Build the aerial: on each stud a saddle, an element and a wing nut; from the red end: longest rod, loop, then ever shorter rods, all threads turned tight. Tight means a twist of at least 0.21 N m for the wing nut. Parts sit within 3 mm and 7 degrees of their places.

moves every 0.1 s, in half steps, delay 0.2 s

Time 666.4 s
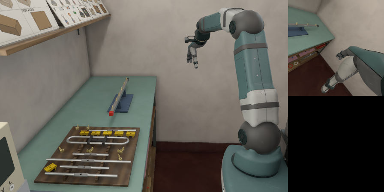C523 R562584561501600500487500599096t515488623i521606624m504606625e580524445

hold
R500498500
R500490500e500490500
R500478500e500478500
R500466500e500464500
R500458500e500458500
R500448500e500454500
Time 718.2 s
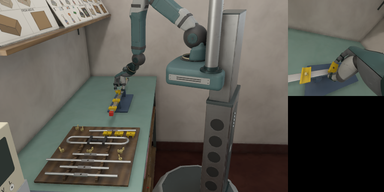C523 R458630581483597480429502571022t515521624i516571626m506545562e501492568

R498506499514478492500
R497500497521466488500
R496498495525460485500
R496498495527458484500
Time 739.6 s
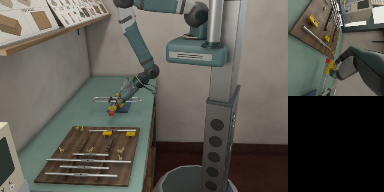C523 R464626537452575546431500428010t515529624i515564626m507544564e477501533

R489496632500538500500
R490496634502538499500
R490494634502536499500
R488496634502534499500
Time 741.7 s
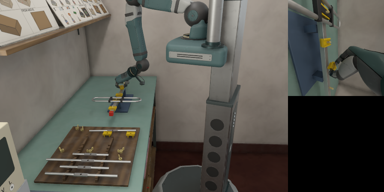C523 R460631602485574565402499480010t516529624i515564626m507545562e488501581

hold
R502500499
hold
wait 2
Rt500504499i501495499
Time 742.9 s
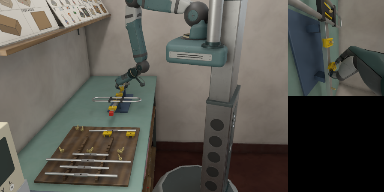C523 R460632602485574565402499480018t515524624i515569626m507545563e487502581

Rm500499507
R500492500m499500505
R500480500
R498468501496500493500t500501500m500500502
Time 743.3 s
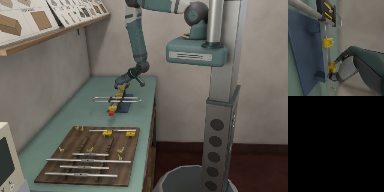C523 R460631602485574565402499480023t515520624i515573626m507543572e488502581

R496462501488500479500
R492468502476500459500
R490480503464502439500
R488490503459502428500
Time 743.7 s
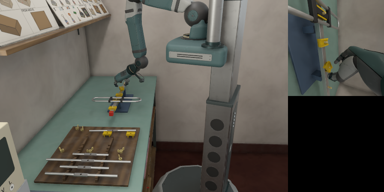C523 R460625602496581559403511479022t515521624i515573626m507543574e491489579

R488496501455502423500
R487500499459502428500
R489504499467504441500
R494512500478502460500
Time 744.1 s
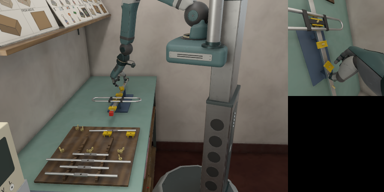C523 R460624601535586537415546473022t515521624i515573626m507543574e493484577

R498520501
R503520497496500495500
R509510493
R512502492
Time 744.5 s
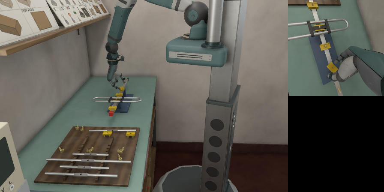C523 R460627601554580525428560466022t515521624i515573626m507543574e490492579

R516500491
R521500494
R522500498
R521500500
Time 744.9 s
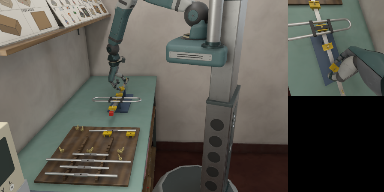C523 R462628599555580525428560466022t515521624i515573626m507543574e490490579

R518500503
R514500506
R512500507
R507496504
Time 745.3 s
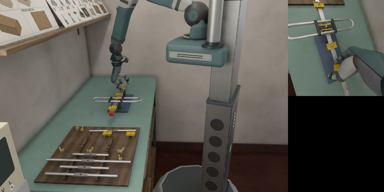C523 R466628599554580525428560466022t515521624i515573626m507543574e491489580

R500492500
R495482497
R495470497
R497470497
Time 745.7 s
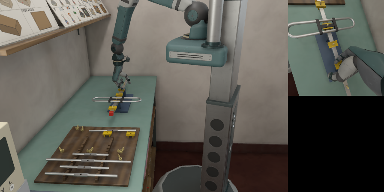C523 R467626600554580525427560466022t515521624i515573626m507543574e492488580

hold
hold
hold
hold
